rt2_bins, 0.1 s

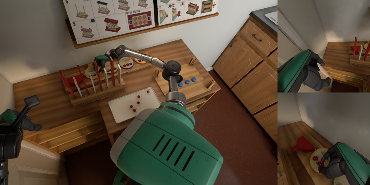R 645 -341 75, 3 57 -82, 100 -6 -1, 4, tips 15 34 124, 16 61 125, 6 45 65, -10 42 57, -21 41 52. L 499 127 402, 0 -29 -96, -100 0 0, 23, tips 14 -20 124, 15 -73 125, 6 -43 74, -10 -40 66, -22 -39 59. Base. Camera 151 129 923, 18 -48 -86, -87 -49 9

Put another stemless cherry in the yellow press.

0 131 130 127 128 128 126 255 128 128 128 128 128 128 128 128 128 128 128 128 128 128 128 128 128 128 128 128 128 194 128 128 128 128 128 128 128 128 128 128 128 128 128 128 128 128 128 128
